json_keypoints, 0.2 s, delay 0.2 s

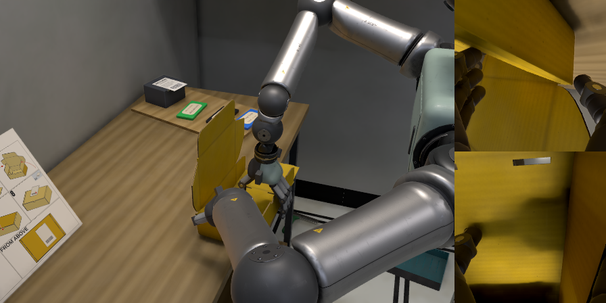R 458 -72 18, 2 0 -100, -100 6 -2, 106, tips 0 -62 145, 23 61 147, 0 61 146, -23 61 146. L 528 79 87, 41 -64 -65, 75 64 -15, 98, tips 0 57 145, 23 -57 147, 0 -58 147, -23 -58 147. Base. Camera 201 864 799, 30 -79 -54, -94 -35 -2
{"right": {"points": [455.5, -71.7, 137.7, 520.7, -75.5, 19.0, 395.3, -67.9, 16.4], "thumb": [0.0, -62.5, 145.4], "index": [23.0, 61.0, 147.0], "middle": [0.0, 60.9, 146.1], "ring": [-23.0, 60.9, 146.0]}, "left": {"points": [477.9, 155.6, 165.0, 571.8, 116.7, 78.2, 483.3, 41.3, 96.0], "thumb": [0.0, 57.1, 145.2], "index": [23.0, -56.5, 146.8], "middle": [0.0, -58.2, 146.8], "ring": [-23.0, -58.0, 146.7]}, "base": [0.0, 0.0, 0.000]}

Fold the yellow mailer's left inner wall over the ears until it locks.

{"right": {"points": [461.3, -73.3, 126.9, 520.5, -76.7, 5.0, 394.8, -69.5, 8.9], "thumb": [0.0, -63.4, 145.4], "index": [23.0, 60.8, 147.5], "middle": [0.0, 60.7, 147.0], "ring": [-23.0, 60.8, 147.0]}, "left": {"points": [479.2, 143.7, 173.3, 559.0, 131.9, 66.1, 489.3, 37.5, 92.0], "thumb": [0.0, 59.8, 145.3], "index": [23.0, -57.5, 146.8], "middle": [0.0, -58.4, 146.8], "ring": [-23.0, -57.7, 146.8]}}
